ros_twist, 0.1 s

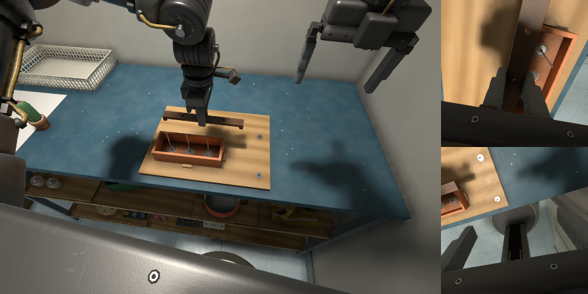R 456 -117 328, 0 0 -100, 0 -100 0, 110. L 497 152 130, 1 0 -100, -100 -7 -1, 23. Camera 121 15 540, 57 13 -81, 22 -98 0

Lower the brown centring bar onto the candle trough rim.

right_twist: {linear: {x: 0.000, y: 0.000, z: 0.000}, angular: {x: 0.00, y: 0.00, z: 0.00}}
right_gripper: {position: 0.110}
left_twist: {linear: {x: -0.141, y: 0.095, z: -0.014}, angular: {x: 0.00, y: 0.00, z: 0.00}}
left_gripper: {position: 0.000}
